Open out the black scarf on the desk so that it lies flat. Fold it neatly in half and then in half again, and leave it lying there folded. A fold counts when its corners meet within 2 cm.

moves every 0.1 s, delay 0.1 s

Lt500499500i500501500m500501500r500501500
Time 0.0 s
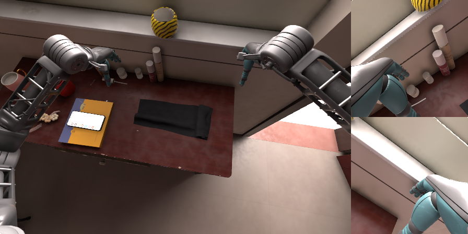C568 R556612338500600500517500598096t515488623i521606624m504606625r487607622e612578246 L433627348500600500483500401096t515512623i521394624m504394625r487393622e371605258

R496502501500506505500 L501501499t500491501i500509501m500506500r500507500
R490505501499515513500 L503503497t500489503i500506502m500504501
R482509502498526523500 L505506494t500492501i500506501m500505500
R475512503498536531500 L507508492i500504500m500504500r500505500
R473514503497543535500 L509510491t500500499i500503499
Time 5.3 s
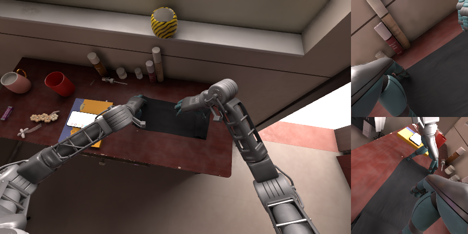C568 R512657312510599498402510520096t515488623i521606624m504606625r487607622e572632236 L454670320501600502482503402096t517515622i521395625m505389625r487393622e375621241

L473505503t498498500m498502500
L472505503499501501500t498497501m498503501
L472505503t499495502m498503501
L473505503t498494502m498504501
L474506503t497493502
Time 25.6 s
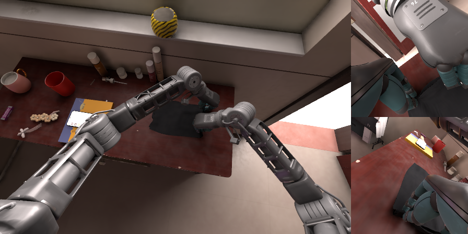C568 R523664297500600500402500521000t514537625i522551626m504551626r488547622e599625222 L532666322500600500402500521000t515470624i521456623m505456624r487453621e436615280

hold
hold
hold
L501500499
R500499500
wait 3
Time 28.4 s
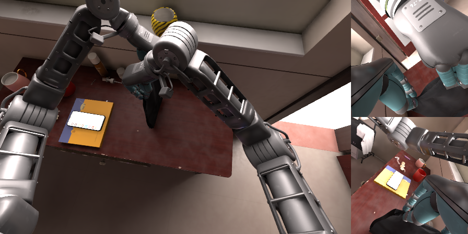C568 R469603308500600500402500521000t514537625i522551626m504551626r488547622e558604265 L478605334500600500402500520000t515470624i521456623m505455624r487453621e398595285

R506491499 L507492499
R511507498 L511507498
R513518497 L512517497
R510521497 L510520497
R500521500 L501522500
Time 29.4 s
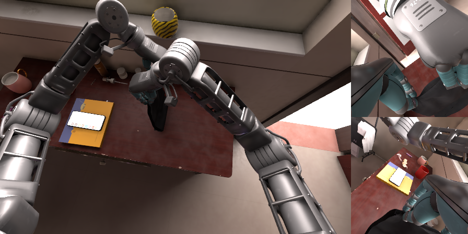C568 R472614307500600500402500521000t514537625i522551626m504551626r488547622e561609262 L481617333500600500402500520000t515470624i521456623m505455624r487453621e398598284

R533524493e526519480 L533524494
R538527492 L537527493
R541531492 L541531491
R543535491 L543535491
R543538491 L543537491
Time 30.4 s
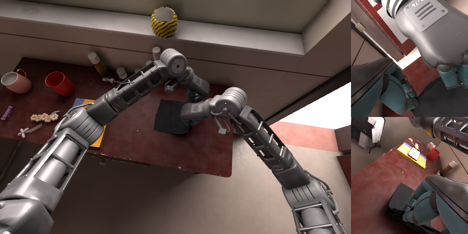C568 R509647300499600500402499521000t514537625i522551626m504551626r488547622e591624234 L518649325500600500402500521000t515470624i521456623m505455624r487453621e423611283

R527530494 L527530495
R521526496 L522526496
R514520498 L515520497
R509515498 L509514498
R504508499 L503507500
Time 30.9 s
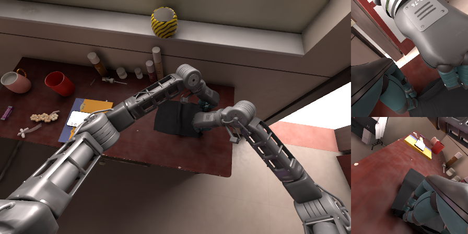C568 R522663297499600500402499521000t514537625i522551626m504551626r488547622e598625223 L532665322500600500402500521000t515470624i521456623m505455624r487453621e435614280

hold
hold
L500500500
hold
R503500499500499499500 L504500499499500500500
R507500498 L508500499
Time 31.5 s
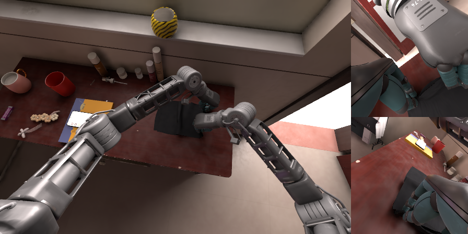C568 R523664297499600500402499521000t514537625i522551626m504551626r488547622e599625222 L533666322500600500402500521000t515470624i521456624m505455624r487453621e436615280

R511500498 L512500498
R512500497 L512500497
R511500497 L511500497
R509500498 L508500499
R506500499 L506500499
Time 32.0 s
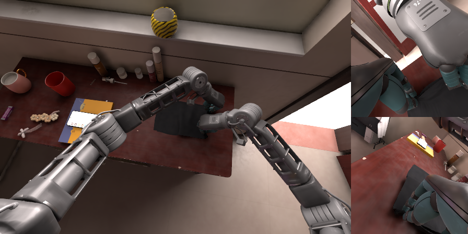C568 R529664295500600500402500521000t514537625i522551626m504551626r488547622e602624220 L538666321500600499402500521000t515470624i521456624m505455624r487453621e441614280

R504500500 L505500499
hold
hold
hold
R493492501500500498500 L492492501500500498500
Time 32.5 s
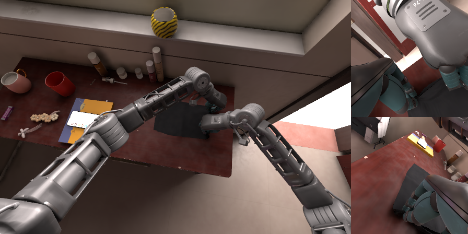C568 R530664295500600500402500520000t514537625i522551626m504551626r488547622e603623219 L540666321500600500402500521000t515470624i521456624m505455624r487453621e443614279

R486483502499500497500 L485483502499500496500
R478476504499500496500 L477476504499500496500e472499504
R474474505499500495500 L473473506499500495500e469498504
R472473505499500494500 L471473506499500495500
R470475505499500494500 L470476505499500494500
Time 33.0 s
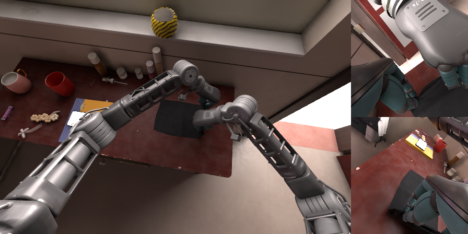C568 R521654297507600499402507520000t514537625i522551626m504551626r488547622e599623226 L530656323507600499402507521000t515470624i521456624m505455624r487453621e433614281

R468478506499500494500 L469478505499500494500
R466483507499500495500 L467482506498500494500
R464493507498500494500 L464492507498500494500
R464504506498500494500 L463502507498499494500
R464512505499500494500 L463511506499499494500
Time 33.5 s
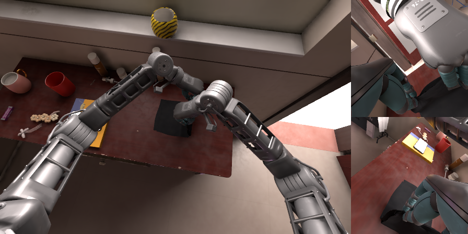C568 R504646300518598496404519520000t514537625i522551626m504550626r488547622e585621242 L514648326518598496404518520000t515470624i521455624m505455624r487453621e417615279

R465516505499499494500 L465515506499500494500
R466518506499499494500 L466518506499500494500
R467518507499500495500 L466518507499500494500
R467519506500500495500 L466519507499500495500
R467519506500500496500 L467519506499500496500
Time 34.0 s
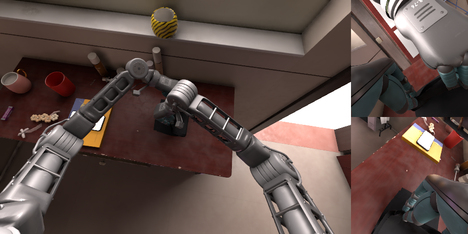C568 R487655303528596494406529519000t514537625i522551626m504550626r488547622e568620251 L496656329528596495406529519000t515470624i521455624m505455624r487453621e405619272

R468519506500500497500 L468519506499500496500
R471518505500500497500 L471518506499500497500
R477515504e479493507 L477515505499500498500e491499496
R483511503500499499500e488490509 L483511504
R492506503 L491506503
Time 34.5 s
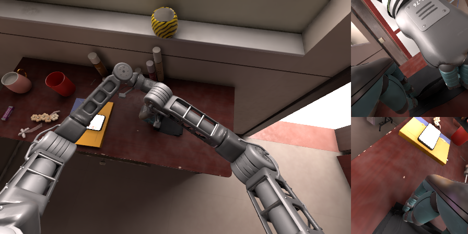C568 R472664306534594493408534518000t514537625i522551626m504550626r488547622e553618256 L481665332534594493408534518000t515470624i521455624m505455624r487453621e399621267

hold
hold
hold
hold
R497500500e500497502 L496500499501499500500
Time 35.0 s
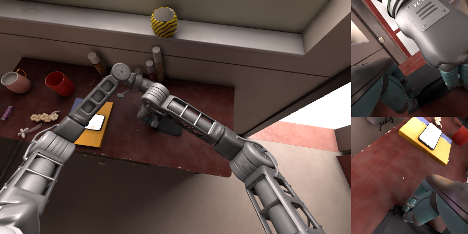C568 R471664306534594493408534518000t514537625i522551626m504550626r488547622e551616257 L480665332533594493408534518000t515470624i521455624m505455624r487453621e398620267

R495500499500499501500e499495504 L493501498501498500500
L494501499500498500500
R498500499
hold
hold
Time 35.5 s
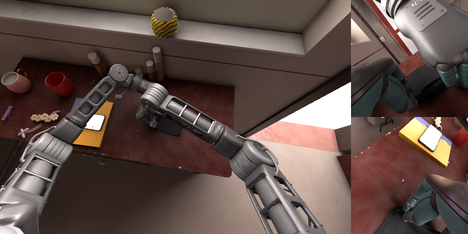C568 R470665306533594494407534517000t514537625i522551626m504550626r488547622e551615258 L478666332534594494407534516000t515470624i521455624m505455624r487453621e396621266

hold
Rt502513495i499493497m501499498r499504500 Lt501489497i499501499m499498500r500497501
Rt501501498i500505500m500509499r499511500 Lt500498499i500489502m499487501r500492500
Rt501489499i499516501m500515500r499520501 Lt500505500i500479502m499480501r499481502
Rt501485500i499517500m500513499r500515500 Lt500508501i500475502m500478501r500478501
Ri499515499m500513500r501508499 Lt500508501i500481499r500485500
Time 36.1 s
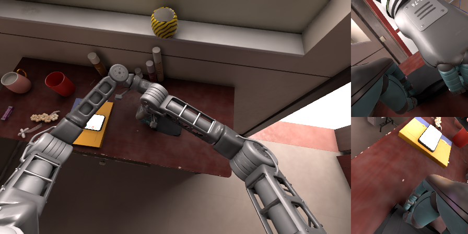C568 R469665306533594494407534517013t515533624i521561627m504561625r487561623e551615258 L478666332534594494407534516014t515471624i521443627m504440625r487440623e396621266

Ri500507499m500507500r501507499 Li500491499r501493499
Rt500498500
hold
hold
Ri500499500
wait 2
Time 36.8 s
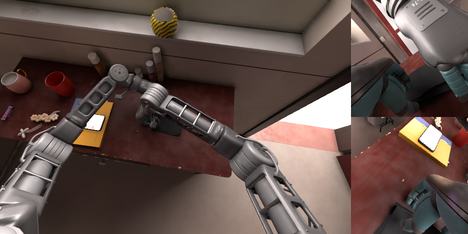C568 R469665306533594494407534517032t515523624i521570626m504570625r488571622e551615258 L478666332534594494407534516032t515477624i521430625m504430626r488429622e396621266

R498489501e501491507 L497491500
R498477500e505485511 L494481500
R510468498501503502500e518492505 L485471501500498502500
R526466493502506504500e535503496 L477467500500496504500
R540469488503508507500 L468469497500494507500
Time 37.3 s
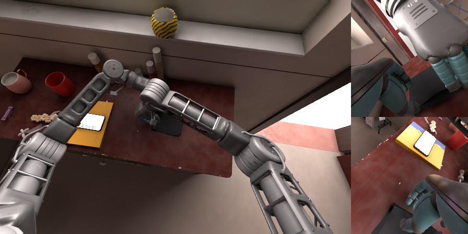C568 R472655305531595494407532520032t515523624i521570626m504570625r488571622e554612261 L473657332532595495407532515032t515477624i521430625m504430626r488429622e393619265

R548474485503509508500 L462474495500492509500
R551476485503510509500 L458476495500491510500
R551476485502511509500e549514466 L457476495500491510500
R551477484502511509500e539520458 L458476495499491510500
R551478484503510508500e532521455 L458476496499491510500
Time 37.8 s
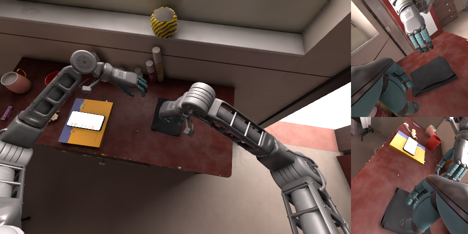C568 R493642299517599496408517535032t515523624i521570626m504570625r488571622e581616249 L455644331519598499402519502032t515477624i521430625m504430626r488429622e376608260

R548478486503509507500e528516457 L461478496500492510500
R544480488502509507500e525510462 L466480497500493509500
R537484490502507506500e522505468 L472483498500494507500
R529488491501506504500e517502475 L478487498500496505500
R516492495e509500487 L487493499500498503500
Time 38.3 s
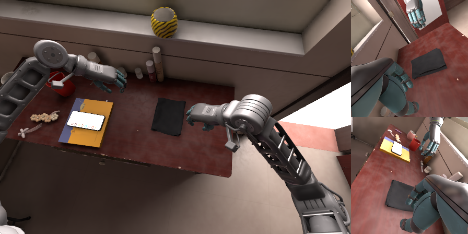C568 R516631291502600500414502551032t515523624i521570626m504570625r488571622e596624228 L435633329503600500401503488032t515477624i521430625m504430626r488429622e364596254

R505497499500501501500
L500500501
hold
hold
hold
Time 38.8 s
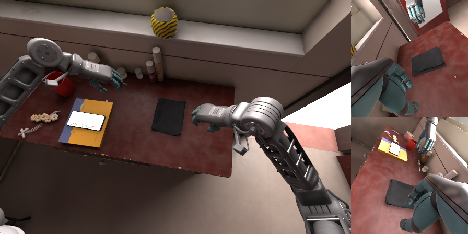C568 R520630290500600500415500553032t515523624i521570626m504570625r488571622e598624224 L432631329500600501401500486032t515477624i521430625m504430626r488429622e362594253

hold
hold
hold
hold
hold
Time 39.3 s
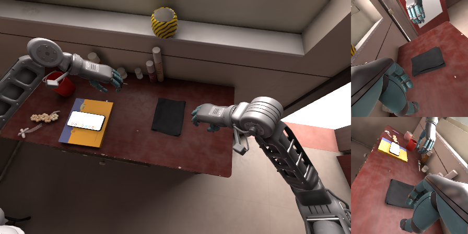C568 R520630290500600500415500553032t515523624i521570626m504570625r488571622e598624224 L432631329500600501401500486032t515477624i521430625m504430626r488429622e362594253

hold
hold
hold
hold
hold
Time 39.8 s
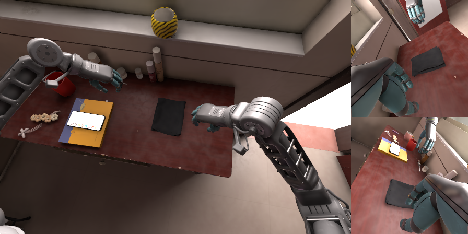C568 R520630290500600500415500553032t515523624i521570626m504570625r488571622e598624224 L432631329500600501401500486032t515477624i521430625m504430626r488429622e362594253

done
